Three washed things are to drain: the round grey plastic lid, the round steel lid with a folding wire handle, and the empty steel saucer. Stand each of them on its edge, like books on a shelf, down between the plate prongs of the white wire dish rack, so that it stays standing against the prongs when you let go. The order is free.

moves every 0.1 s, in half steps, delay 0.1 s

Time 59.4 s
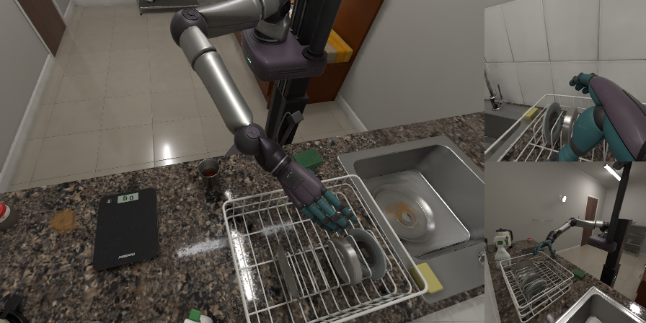C555 R560616308579560491520460411096t515475615i521619616m504619617r487620614l472615594e470575410

hold
hold
hold
hold
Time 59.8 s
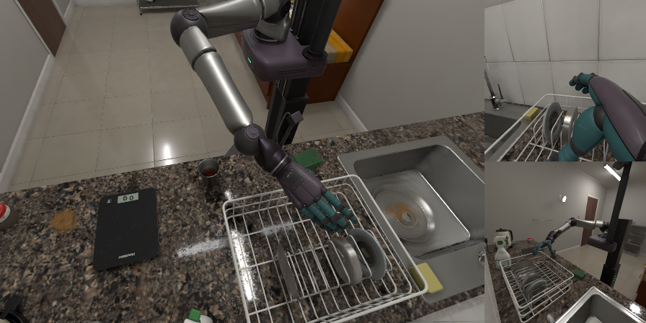C555 R560616308579560491521460411096t515475615i521619616m504619617r487620614l472615594e470575410

hold
hold
hold
hold
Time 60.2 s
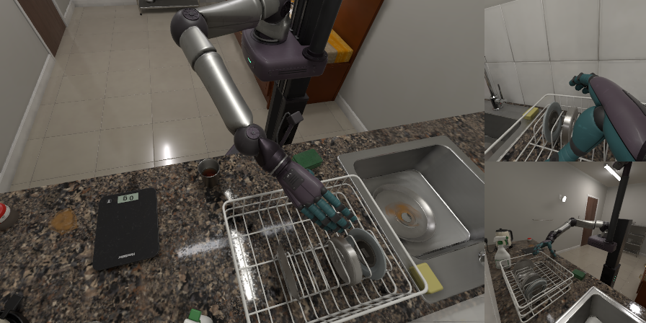C555 R560616308579560491521460411096t515475615i521619616m504619617r487620614l472615594e470575410

done
